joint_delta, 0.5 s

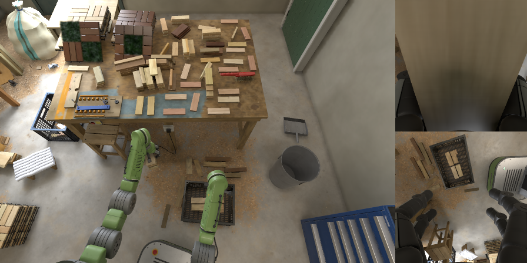R joints -6 6 70 40 111 159 -63, 560 -147 932, 0 0 -100, -100 0 0, 90, tips 18 -53 147, 18 53 147, -18 53 147, -18 -53 147. L joints 7 43 19 47 125 141 64, 660 264 899, 0 0 -100, -58 81 0, 43, tips 18 29 145, 18 -30 146, -18 -31 146, -18 29 146. Torso joints 667. Base. Camera 322 -120 2091, 43 13 -89, 31 -95 2

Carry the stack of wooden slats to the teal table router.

R500499501501500500500501t500500500i500501500m500501500r500499500 L500499503500498503498486t501472488i501537486m501539484r501465486 B488536496
